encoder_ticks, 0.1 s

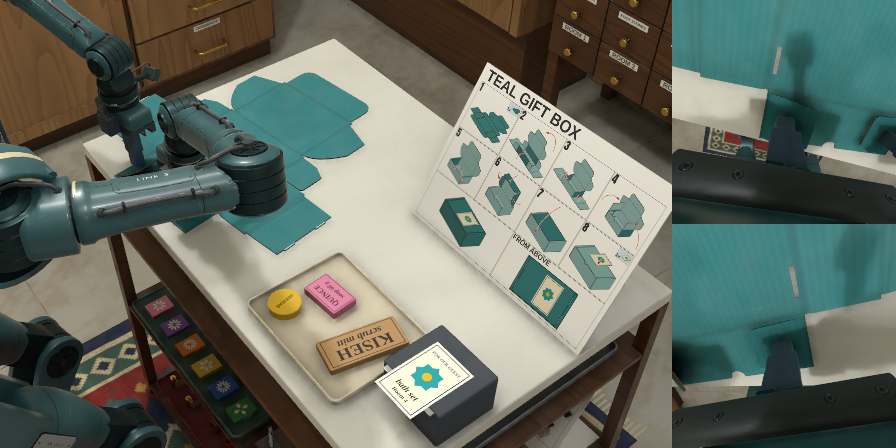R joints 89 31 -108 107 85 -68 78, 406 -78 19, 0 8 -100, -1 -100 -8, 0. L joints 98 29 -116 108 91 -62 77, 407 81 34, 1 -9 -100, 1 -100 9, 0. Torso joints 353. Base. Camera -211 -1088 1108, 49 52 -70, 72 -70 -1
3064,2395,816,3267,3016,1277,2930,0,3161,2382,733,3281,3081,1339,2929,0,353,0,0,2048

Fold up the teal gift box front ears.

3059,2392,814,3262,3012,1282,2930,0,3138,2366,729,3263,3065,1352,2934,0,352,0,0,2048
